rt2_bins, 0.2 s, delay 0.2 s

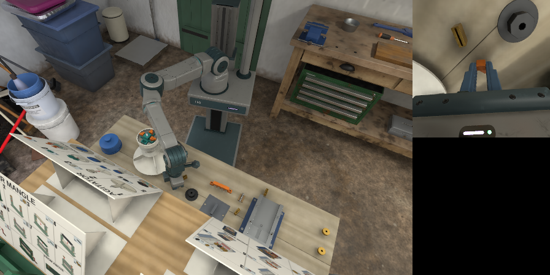R 676 -41 29, 7 -10 -99, 82 57 0, 15. Camera 1052 181 956, -57 -13 -81, -24 97 2

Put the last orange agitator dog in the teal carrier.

0 128 128 153 128 128 138 255
